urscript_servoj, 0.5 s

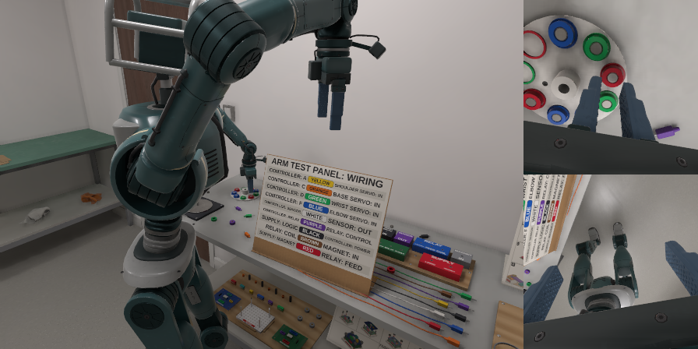R joints 150 28 -118 88 -39 99 -129, 393 -137 556, 0 0 -100, 0 -100 0, 110. L joints 37 98 -88 87 -75 39 -9, 224 620 52, 2 0 -100, 15 -99 0, 21. Torso joints 488. Base. Camera 229 -815 701, 3 93 -37, 100 -4 0
servoj([2.6228, 0.4859, -2.0520, 1.5405, -0.6889, 1.7248, -2.2498]) # right
rq_move(0) # right
servoj([0.6450, 1.7176, -1.5306, 1.5125, -1.3157, 0.6860, -0.1658]) # left
rq_move(206) # left
set_torso([0.488])
set_base([0.000, 0.000, 0.0000])

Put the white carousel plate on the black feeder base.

servoj([2.6201, 0.4852, -2.0529, 1.5399, -0.6901, 1.7229, -2.2504]) # right
servoj([0.7850, 1.7737, -1.6945, 1.3984, -1.0480, 0.6862, -0.9928]) # left
rq_move(148) # left
set_base([0.000, 0.000, 0.0001])
